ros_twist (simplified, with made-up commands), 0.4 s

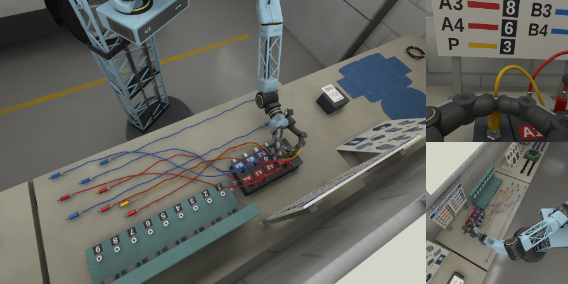R 941 -61 124, 81 -58 -4, -58 -82 1, 0, tips 0 -14 159, 30 94 176, 0 9 161, -30 94 176. Base. Camera 796 -588 907, -19 40 -89, 84 54 6

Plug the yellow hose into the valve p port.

twist: {linear: {x: -0.001, y: -0.002, z: -0.010}, angular: {x: 0.00, y: 0.00, z: 0.00}}
gripper: {position: 0.000}
thumb: {thumb_x: 0.000, thumb_y: 0.028, thumb_z: -0.024}
index: {index_x: 0.000, index_y: 0.003, index_z: -0.001}
middle: {middle_x: 0.000, middle_y: -0.040, middle_z: -0.044}
ring: {ring_x: 0.000, ring_y: 0.002, ring_z: 0.000}
cmd_vel: {linear: {x: 0.000, y: 0.000}, angular: {z: 0.000}}
